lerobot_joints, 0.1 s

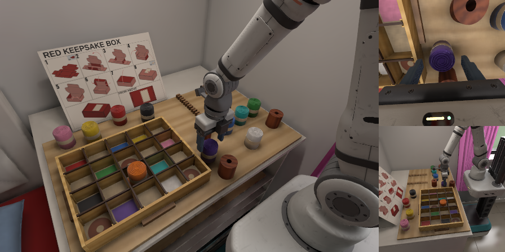R joints -10 15 137 0 28 10, 400 60 96, 0 0 -100, 1 -100 0, 76. Torso joints 520. Base. Camera 75 399 593, 58 -44 -68, -57 -82 5
{"j1.pos": -10.0, "j2.pos": 14.7, "j3.pos": 137.1, "j4.pos": -0.1, "j5.pos": 28.5, "j6.pos": 9.6, "grip.pos": 69, "t1.pos": 520.1, "forward.pos": 0.0, "left.pos": 0.0, "turn_left.pos": 0.0}

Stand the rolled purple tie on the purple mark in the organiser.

{"j1.pos": -10.0, "j2.pos": 16.2, "j3.pos": 137.5, "j4.pos": -0.1, "j5.pos": 26.6, "j6.pos": 9.7, "grip.pos": 33, "t1.pos": 520.1, "forward.pos": -0.1, "left.pos": 0.1, "turn_left.pos": 0.0}
